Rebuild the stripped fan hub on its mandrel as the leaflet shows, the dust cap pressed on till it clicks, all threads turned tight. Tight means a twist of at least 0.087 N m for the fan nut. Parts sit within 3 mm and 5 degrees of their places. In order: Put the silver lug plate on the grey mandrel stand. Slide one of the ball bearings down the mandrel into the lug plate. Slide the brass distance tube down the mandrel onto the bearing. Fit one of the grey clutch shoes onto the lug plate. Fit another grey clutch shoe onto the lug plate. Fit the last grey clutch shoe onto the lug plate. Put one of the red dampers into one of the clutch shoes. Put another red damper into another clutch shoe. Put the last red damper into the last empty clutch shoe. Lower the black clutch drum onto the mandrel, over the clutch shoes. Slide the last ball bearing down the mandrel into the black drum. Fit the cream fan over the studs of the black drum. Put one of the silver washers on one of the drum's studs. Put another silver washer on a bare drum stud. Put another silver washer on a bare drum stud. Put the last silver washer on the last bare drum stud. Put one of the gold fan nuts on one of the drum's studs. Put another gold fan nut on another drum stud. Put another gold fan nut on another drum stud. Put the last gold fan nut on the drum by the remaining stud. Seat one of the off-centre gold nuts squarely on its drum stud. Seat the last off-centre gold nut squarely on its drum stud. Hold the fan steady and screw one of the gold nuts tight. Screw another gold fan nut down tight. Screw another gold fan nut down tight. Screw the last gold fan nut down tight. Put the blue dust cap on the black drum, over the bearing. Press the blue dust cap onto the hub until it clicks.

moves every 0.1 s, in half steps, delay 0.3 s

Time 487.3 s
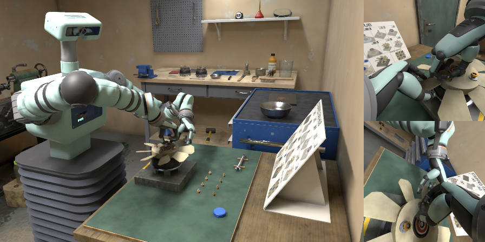C520 R486617511500600500586500552000t514529590i516548591m506536560e433544439 L496620517454576455430500572020t513483605i512438606m505464562e474617616

R497500501500522500500i501492496
R497500501500522500500
R497500501500524500500t502509496i501491495m500500499
R497500501500524500500
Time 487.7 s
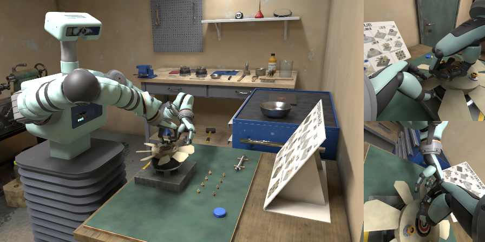C520 R486617511499600500593501536000t514530589i516548591m506536558e434544441 L496620517454576455430500572020t513483605i512438606m505464562e474617616

R497500501500524500500t503511495i501489494m500500499
R497500501500524500500
R497500501500520500500t504512494i500488493m500500499
R497500501498512499500
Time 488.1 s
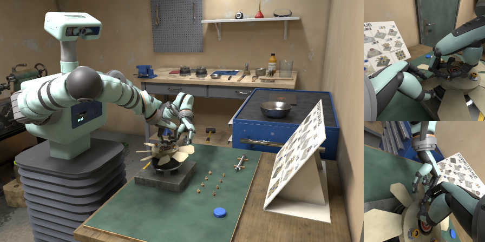C520 R486617511500600500598500519001t513529590i516548592m506537557e435542444 L496620517454576455430500572020t513483605i512438606m505464562e474617616

Rt505514493i497489493m500500499
hold
Rt507515492i502487491m500500499
hold
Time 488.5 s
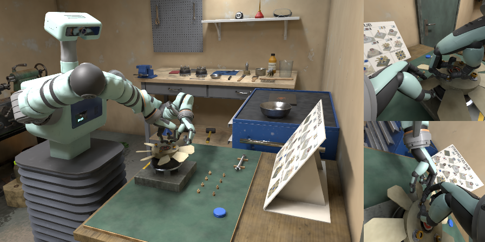C520 R485617511500600500600500505000t512529590i518547592m506537556e436541447 L496620517454576455430500572020t513483605i512438606m505464562e474617616

Rt507516491i503486490m500500499
hold
R497498498500500500500t507517490i504485489m500501499
hold
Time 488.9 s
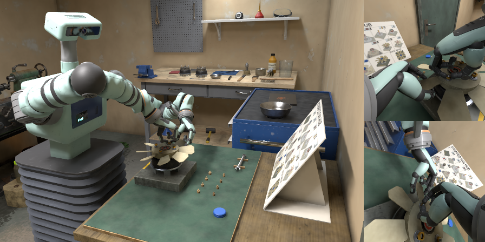C520 R486617512500600500600500505001t513529590i516548592m506537554e437541447 L496620517454576455430500572020t513483605i512437606m505464562e474617616

hold
hold
R496496500
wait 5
Rt507518489m500500499
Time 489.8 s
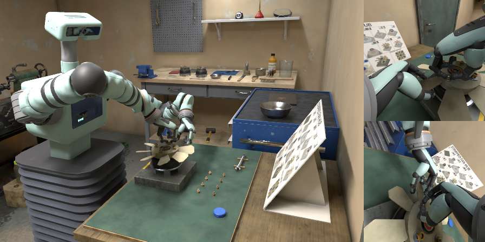C520 R485617512500600500600500505001t513529590i515548592m506538554e437540448 L496620517454576455430500572020t513483605i512438606m505464562e474617616

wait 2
Rt504510495i502491494
Rt500501500i500499500m500500501
Rt500499500i500501500
Rt500498500i500502500
Rt500497500i500503500
Rt500496500i499505500m500500501
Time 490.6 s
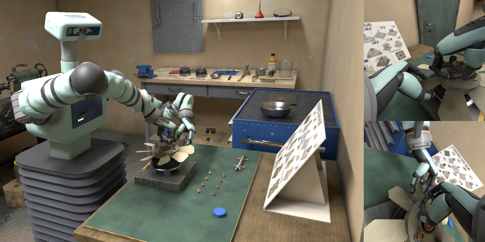C520 R485617512500600500600500505001t513529590i515548593m506538553e437540448 L496620517454576455430500572020t513483605i512438606m505464562e474617616

Rt501496500i499506499m500499504
Ri499504499m500500505
Rt501499500m500500505
Rm500500504
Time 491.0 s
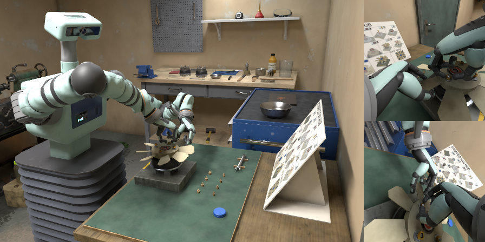C520 R485617512500600500600500505007t513526590i515552593m506538554e437540448 L496620517454576455430500572020t513483605i512438606m505464562e474617616

R498492499500498500500m500499504
R499480494500496500500
R498472492500488500500
R501472491500476500500
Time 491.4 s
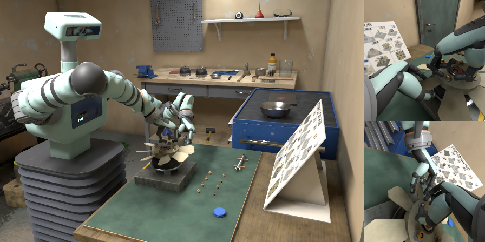C520 R485617512500600500600500505009t514524590i514555592m506537560e437540448 L496620517454576455430500572020t513483605i512438606m505464562e474617616

R501478491500468500500
R501484491500464500500
R501486491500464500500
R500488493500464500500
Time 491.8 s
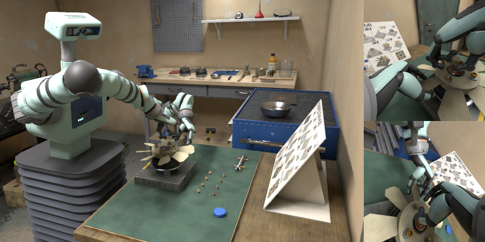C520 R486612510500600500598500518009t514524590i514555592m506537562e434539444 L496620517454576455430500572020t513483605i512438606m505464562e474617616

R500490493500464500500
R502492492500464500500
R502492492500464500500
R501492491500464500500
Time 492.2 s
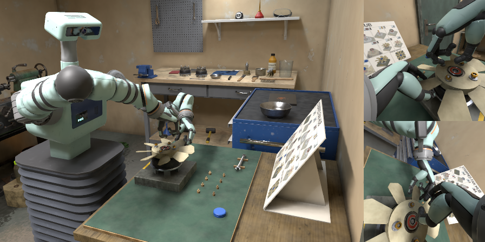C520 R486609509500600499590500545009t514524590i514555592m506537562e430541438 L496620517454576455430500572020t513483605i512438606m505464562e474617616

R500494493500462500500
R500494493500462500500
R501496491500464500500
R501496491500464500500
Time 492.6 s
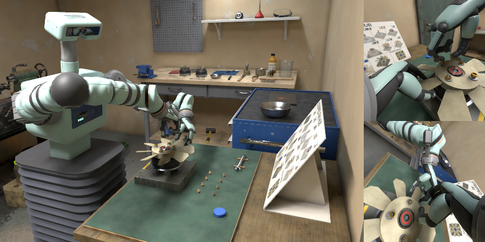C520 R487608507500600500574501568009t514524590i514555592m506537562e428544434 L496620517454576455430500572020t513483605i512438606m505464562e474617616

R500494493500464500500
R500494493500464500500
R501494494500462500500
R501496494500462500500
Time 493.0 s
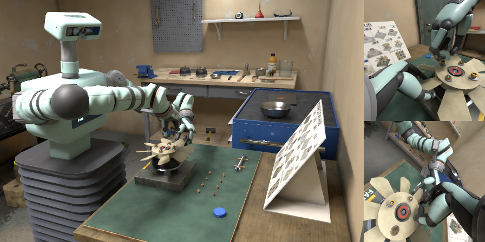C520 R488607505500600500552500585009t514524590i514555592m506537562e428551432 L496620517454576455430500572020t513483605i512438606m505464562e474617616

R500496493500464500500
R500496493500464500500
R502496492498464499500
R501498494498464499500
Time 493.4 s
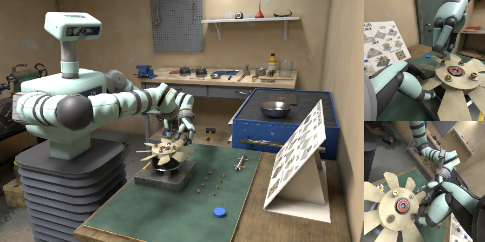C520 R489607504500600500525500597009t514524590i514555592m506537562e430558432 L496620517454576455430500572020t513483605i512438606m505464562e474617616

R500498493500464500500
R500500493500464500500
R501502494500466500500
R501506494498466499500
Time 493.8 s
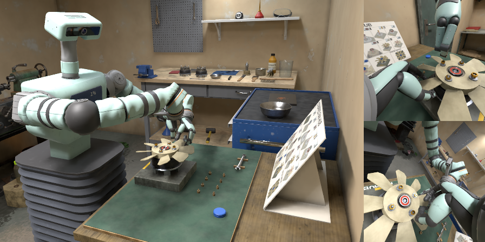C520 R489607502500600500497500600009t514524590i514555592m506537562e434562435 L496620517454576455430500572020t513483605i512438606m505464562e474617616

R500510493498468499500e521522527
R499514494499472502500e516524524
R498514496499482502500
R499508497498492499500
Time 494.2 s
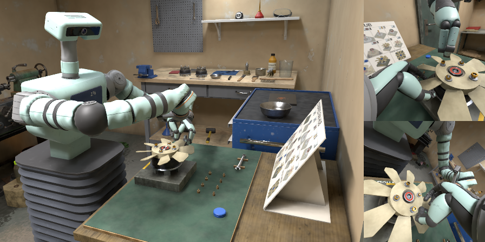C520 R490608501501600500470500596009t514524590i514555592m506537562e438565440 L496620517454576455430500572020t513483605i512438606m505464562e474617616

R498502499
hold
hold
hold
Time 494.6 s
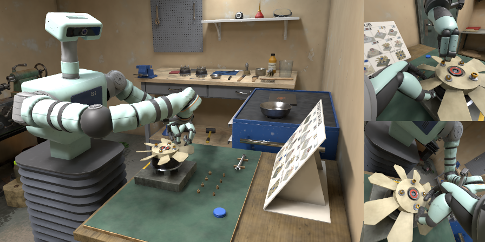C520 R491611500500600500459500591009t514524590i514555592m506537562e440569443 L496620517454576455430500572020t513483605i512438606m505464562e474618616

R497508501500504500500t500501500i500499500
R496518500500506500500t501503499i501496499m500500499
R497516498t500501500i500499500m499500500
R498510499t501503499i501497499m500500499
R497504501t500499500i500501500m500500501
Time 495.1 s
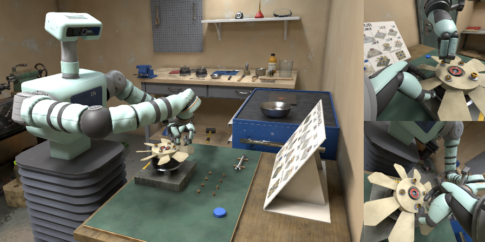C520 R490613500500600499461500592008t514524590i514555592m506537562e440569443 L496620517454576455430500572020t513483605i512438606m505464562e474618616

R497500501
hold
hold
Rt500502500i500498500
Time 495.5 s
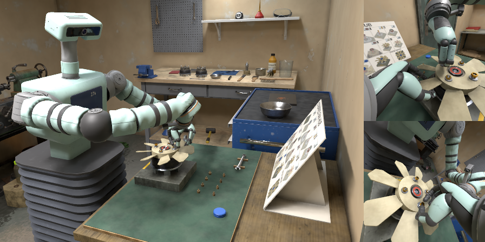C520 R491615500500600499462501592007t514526590i515553591m505536562e440571443 L496620517454576455430500572020t513483605i512438606m505464562e474618616

Rt500504500i500495500
hold
Ri500495500
Ri500495500
Rt500502500i500501500
Rt500503501i500501500
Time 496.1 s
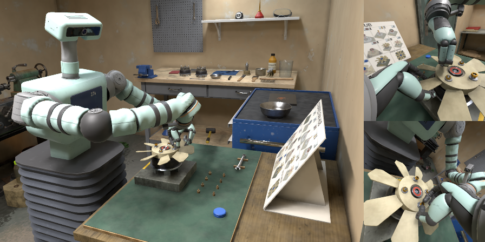C520 R491615500500600499462501592001t514529590i515549592m505537563e440571443 L496620517454576455430500572020t513483605i512438606m505464562e474618616

Rt500503501
Rt500504500
Rt500500499i500498499m500500499
R496498502t501502498i501495498m500500498
Rm500500497
R497498501500502500500t501504498m500500497
R497498498501506498500t501505498i501496498m500500497
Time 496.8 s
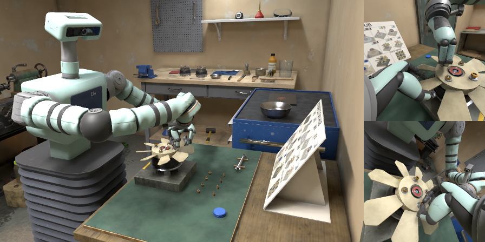C520 R491615500500600499462501592000t514531591i515550592m505537562e440571443 L496620517454576455430500572020t513484605i512438606m505464562e474618616

R497498498501516498500t501506497i501495497m500500497
R497498498500548500500t501507497i501494497
R497498498500578500500m500500497
R497498498503592499500
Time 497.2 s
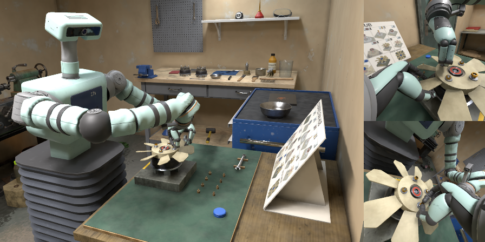C520 R491615500501600500466500594000t515530590i516549592m506537559e439571442 L496620517454576455430500572020t513484605i512438606m505464562e474618616

R497498498503596499500e461464457
R497498498501594498500m500500498
R496498500501592498500
R496498500503594499500
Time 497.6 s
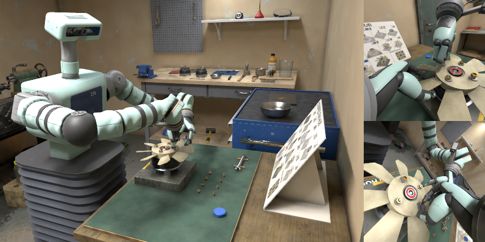C520 R491616500500600499524501597000t515530590i516549592m506537556e432570433 L496620517454576455430500572020t513484605i512438606m505464562e474618616

R496498500503594499500m500501499
R496498500501594498500
R497498501500594500500
R497498501500594500500
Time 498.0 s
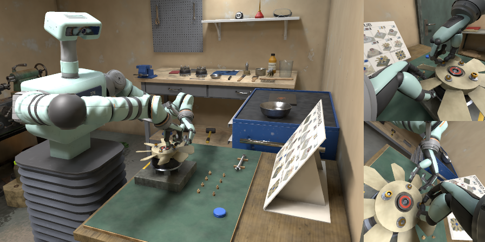C520 R490616499499600500582501558000t514531590i516549592m506537554e427556429 L496620517454576455430500572020t513483605i512438606m505464562e474617616

R497496501498594499500
R497498501498596499500
R497498501498588499500
R497496501498554499500
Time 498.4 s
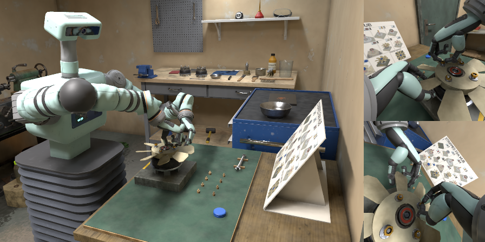C520 R490616499499600501599501490000t515531590i516549592m506538553e432549437 L496620517454576455430500572020t513483605i512438606m505464562e474617616

R497496501498520499500
hold
hold
R498496499498484499500t501505498i500495498
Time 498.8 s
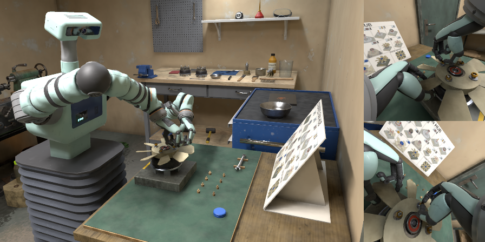C520 R490615499499600501582501442000t514531591i516549592m506538553e439541451 L496620517454576455430500572020t513484605i512438606m505464562e474617616

R498496499500464500500t500502499i500498499
R498496499500434500500t500499500i500501500
R497498498500406500500i501502500e461548418
R498498496500394500500t500498500i500503500
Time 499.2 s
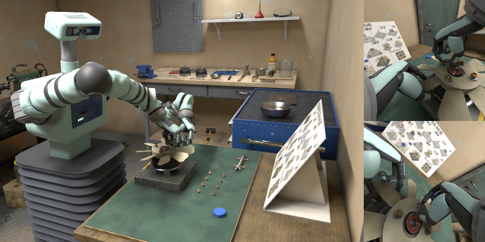C520 R490615499500600500586500449000t515530591i515549592m506538553e439541451 L496620517454576455430500572020t513484605i512438606m505464562e474617616

R499498497502392501500t500497500i500503500
R498498499502394501500m500500501
R498498499503398499500m500499504
R500496500503398499500i499500500m500499506
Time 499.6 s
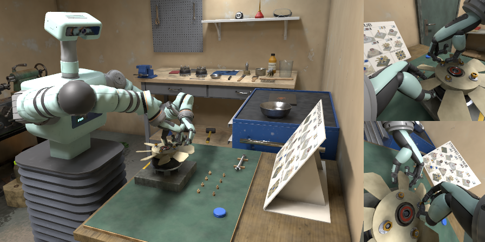C520 R490615499499600499598502517003t515529591i516551592m506538553e431550436 L496620517454576455430500572020t513484605i512439606m505464562e474617616

R502496501503398499500m500499506
R501498503503396499500m500500504
R498498503502396501500m500500503
R498498503502428501500
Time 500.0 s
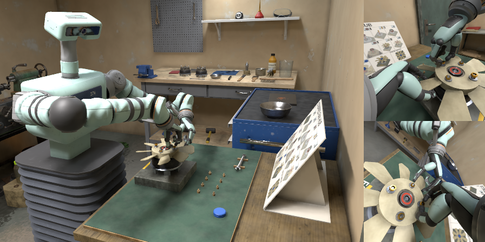C520 R490615499500600498557502582005t514527591i515553592m506537558e427558429 L496620517454576455430500572020t513484605i512439606m505464562e474617616

R496498502502472501500
Rm500500501
R496496500
R497496501500500500500t500501500i500498500
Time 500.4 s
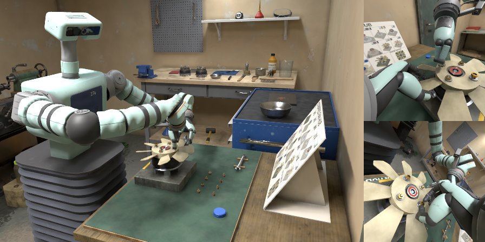C520 R491616500500600500499500600005t514527591i515552592m506536561e433569434 L496620517454576455430500572020t513484605i512439606m505464562e474617616

Rt500505500i501494500
hold
Ri501494500
Rt500498499i500499499
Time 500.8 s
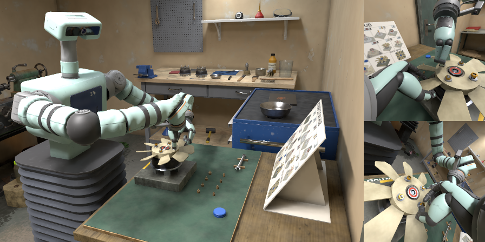C520 R490615500500600500498500600004t515527591i515552592m506536562e434569435 L496620517454576455430500572020t513484605i512439606m505464562e474617616

Rt500501498i500497497
Rt501503498i501495497m500500498
R497498498500504500500m500500497
R497498498500512500500t501504498i501494497
R498498496500542500500t501505498m500500497
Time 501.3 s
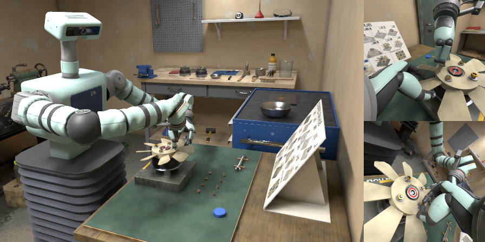C520 R490615500500600500498500600000t514530590i515548592m506536562e434569435 L496620517454576455430500572020t513484605i512439606m505464562e474617616

R498498496500574500500i501493496m500500497
R498498496500590500500t501506497
R497498498501594498500m500500497
R497498498501592498500
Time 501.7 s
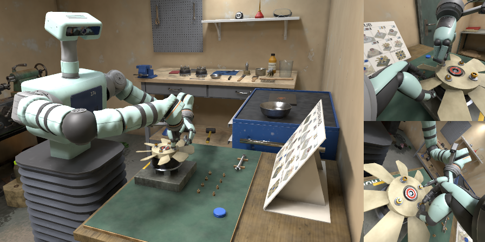C520 R491615500500600499522501598000t515530590i515548592m506536558e432568433 L496620517454576455430500572020t513483605i512438606m505464562e474617616

R494498499503592499500
R494498499503594499500m500500498
R496498500501594498500e525462539
R496498500501594498500
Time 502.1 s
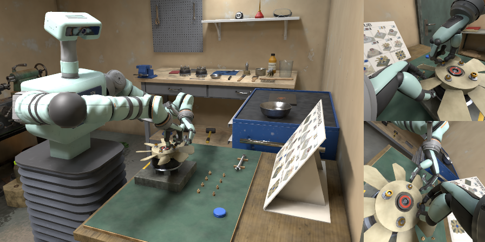C520 R490616499499600499580501560000t515530590i515548592m506537555e427555429 L496620517454576455430500572020t513483605i512438606m505464562e474617616

R494498501500594500500m500501499
R496498502498592499500
R496498502498590499500e537456589
R494496501498562499500
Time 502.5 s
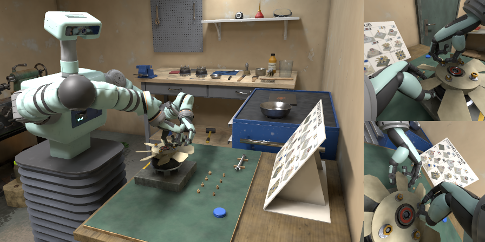C520 R490616499499600501600501492000t515530590i515548592m506537554e431546437 L496620517454576455430500572020t513483605i512438606m505464562e474617616

R497496501498524499500
hold
R496496500
Rt500505498i501494497
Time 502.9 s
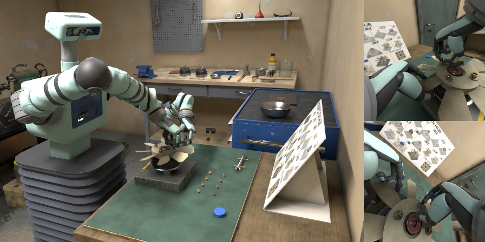C520 R490616499500600500582500443001t515530590i515548592m506537553e438538453 L496620517454576455430500572020t513483605i512438606m505464562e474618616

R496496500500488500500t500502499i500497499
R496496500500472500500t500499500i500501500
R497496498500442500500
R497498498500410500500t500497500i500502500
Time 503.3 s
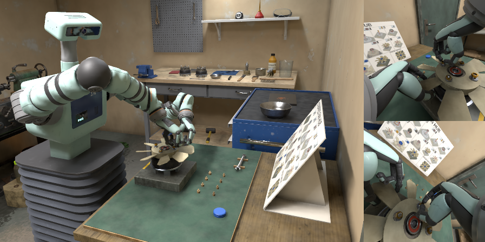C520 R490616499500600500583500444001t515530590i515548592m506537553e439538454 L496620517454576455430500572020t513483605i512438606m505464562e474617616

R497498498500396500500t500497500i500503500
R498498499500392500500t500498500i500503500m500500501
R498498499502394501500
R498498499502400501500m500499505
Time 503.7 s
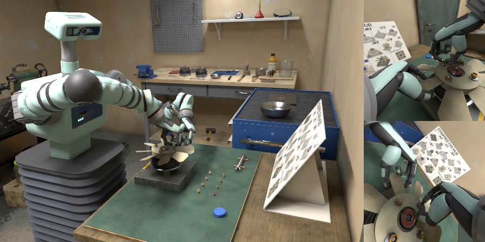C520 R490615499499600500600501492003t515528590i515550592m506537553e434544441 L496620517454576455430500572020t513483605i512438606m505464562e474617616

R502496501501400498500m500500505e495560481
R502498501503396499500m500500505
R500498500503392502500i500500499m500500505
R499498502502392501500
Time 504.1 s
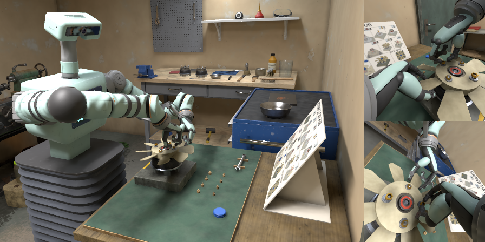C520 R490615499499600498576502566005t515527590i515552592m506537556e427552430 L496620517454576455430500572020t513483605i512438606m505464562e474617616

R497498505503420499500
R497498505502464501500
hold
R496496500500500500500
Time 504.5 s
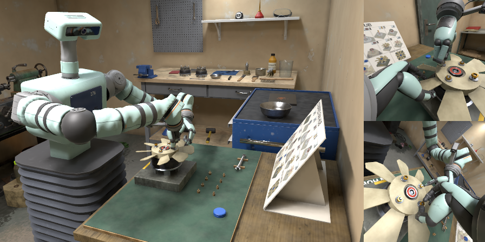C520 R490616499501600499507501600005t515526590i515552591m506537562e432567432 L496620517454576455430500572020t513483605i512438606m505464562e474617616

hold
R498498499
Rt500504500i500496500
hold
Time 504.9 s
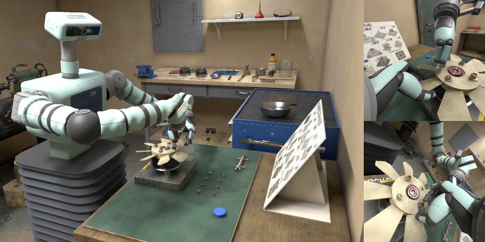C520 R490615500500600500498500600005t515526590i515552591m506537562e434569435 L496620517454576455430500572020t513483605i512438606m505464562e474617616

Rt500504500i500495500
Rt500503500
Ri500501500
Rt500500499i500498499
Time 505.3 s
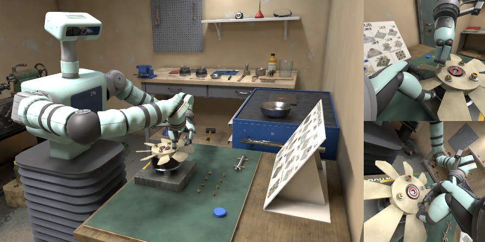C520 R490616500500600500498500600001t515530590i515549591m506537562e434569435 L496620517454576455430500572020t513483605i512438606m505464562e474617616

Rt500502498i501496498m500500499
Rt500504497i501493497m500500497
R496498500500504500500t501503498i501494497
R497498498500510500500t501505498i501493497m500500497
R497498498500534500500m500500497
R497498498500568500500
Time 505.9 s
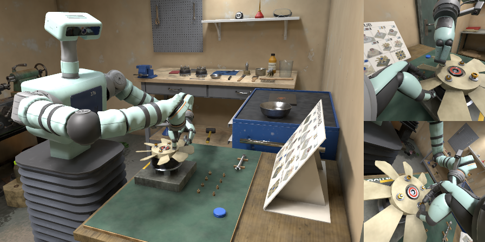C520 R490616500500600500499500600000t515530590i515549592m506537560e434569435 L496620517454576455430500572020t513483605i512438606m505464562e474617616

R498498496500588500500m500500497
R498498496501592498500
R497498498501592498500
R494498499503592499500m500500498
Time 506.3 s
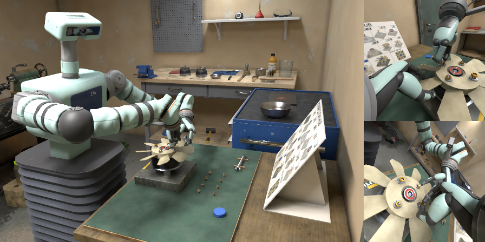C520 R490616500499600499535501594000t515530590i515548592m506537557e430566431 L496620517454576455430500572020t513483605i512438606m505464562e474617616

R496498500503594499500
R496498500501594498500
R496498500499594497500m500501499
R494498501500594500500
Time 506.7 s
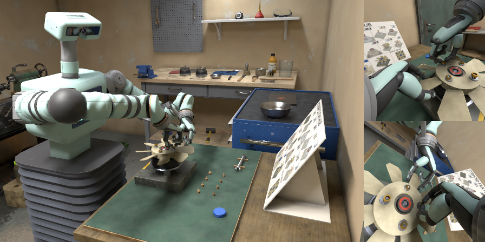C520 R490616499499600500588501548000t515530590i515548592m506537554e427553430 L496620517454576455430500572020t513483605i512438606m505464562e474617616

R494498501500594500500
R496498502498594499500e540450592
R496496502498568499500
R496496502498530499500
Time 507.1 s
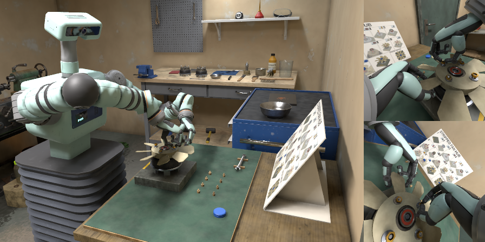C520 R490616499499600501598501478000t515530590i515548592m506538553e433546439 L496620517454576455430500572020t513483605i512438606m505464562e474617616

hold
hold
R497496501500498500500i501494497
R497496501500484500500t500503499i500497499
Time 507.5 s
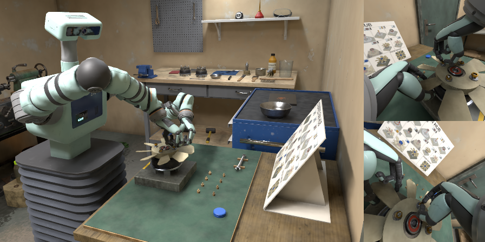C520 R490616499500600500581500442000t515530590i515548592m506538553e439538453 L496620517454576455430500572020t513484605i512438606m505464562e474617616

R497496501500466500500t500499500i500501500
R497498501500436500500
R497498501500406500500t500498500i500502500
R497498498500394500500t500497500i500502500
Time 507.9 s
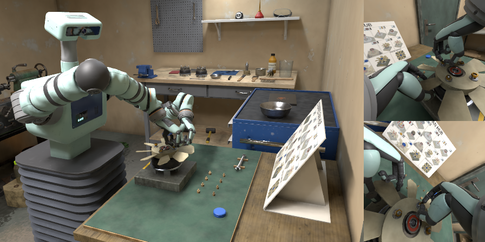C520 R490615499499600500586500450000t515530591i515548592m506538553e438539452 L496620517454576455430500572020t513484605i512439606m505464562e474617616

R498498496501394498500i500503500
R498498499503396499500
R500498500502400501500m500499502
R503498499500400500500m500500505e497568482
